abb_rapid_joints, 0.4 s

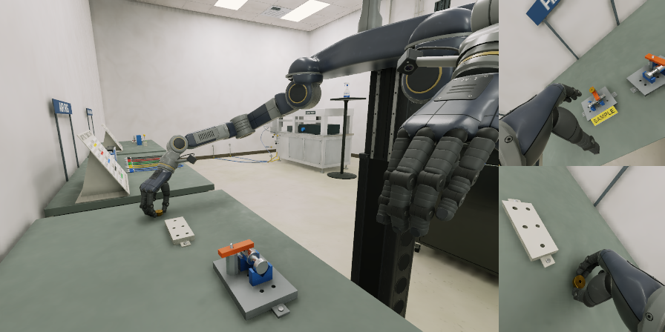R joints 60 67 -93 65 89 -45 -32, 584 -332 867, 0 0 -100, 87 50 0, 27, tips 15 25 124, 24 67 125, 7 68 125, -10 40 66, -21 39 60. L joints -93 -54 128 124 62 -102 11, 374 358 1078, 0 0 -100, -100 0 0, 96, tips 15 12 123, 21 -106 124, 4 -106 125, -13 -107 122, -28 -104 102. Torso joints 625. Base. Camera 660 497 1178, -44 -87 -21, -89 46 -2
T_ROB_R: MoveAbsJ [60.2,67.1,-92.9,65.3,89.1,-44.6,-31.8], vmax, fine, tool0;
T_ROB_R: g_MoveTo 27.2;
T_ROB_R: Set_thumb [15.0,25.2,124.2];
T_ROB_R: Set_index [23.6,67.3,125.3];
T_ROB_R: Set_middle [6.7,67.6,125.2];
T_ROB_R: Set_ring [-9.6,40.1,65.7];
T_ROB_R: Set_little [-21.2,38.9,59.6];
T_ROB_L: MoveAbsJ [-92.6,-53.9,127.9,124.3,62.3,-101.9,11.1], vmax, fine, tool0;
T_ROB_L: g_MoveTo 96.0;
T_ROB_L: Set_thumb [15.1,12.0,123.1];
T_ROB_L: Set_index [21.1,-105.7,124.2];
T_ROB_L: Set_middle [4.0,-106.2,125.3];
T_ROB_L: Set_ring [-12.5,-106.9,121.5];
T_ROB_L: Set_little [-28.1,-104.4,102.2];
Set_torso [625.2];
Set_base [0.0,0.0,0.0];

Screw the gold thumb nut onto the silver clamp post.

T_ROB_R: g_MoveTo 8.4;
T_ROB_R: Set_thumb [15.0,32.2,123.5];
T_ROB_R: Set_index [23.8,62.4,124.7];
T_ROB_R: Set_middle [5.7,62.7,124.6];
T_ROB_R: Set_ring [-9.6,40.1,64.7];
T_ROB_R: Set_little [-21.2,38.9,58.6];
Set_base [0.0,0.1,0.0];
